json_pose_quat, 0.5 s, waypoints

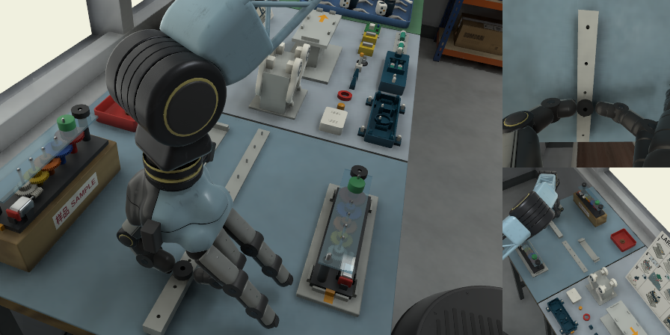R 729 281 18, -4 0 -100, -100 7 4, 27, tips 0 -27 157, 30 125 157, 0 24 160, -30 124 157. Camera 595 589 502, 15 -74 -66, -96 -26 8
{"arm": {"position": [0.729, 0.281, 0.018], "rotation": [0.015, 0.682, -0.731, -0.013], "gripper": 0.027, "thumb": [0.000, -0.027, 0.157], "index": [0.030, 0.125, 0.157], "middle": [0.000, 0.024, 0.160], "ring": [-0.030, 0.124, 0.157]}}

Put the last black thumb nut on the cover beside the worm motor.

{"arm": {"gripper": 0.020, "thumb": [0.000, -0.024, 0.157], "index": [0.030, 0.120, 0.161], "middle": [0.000, 0.018, 0.158], "ring": [-0.030, 0.121, 0.160]}}
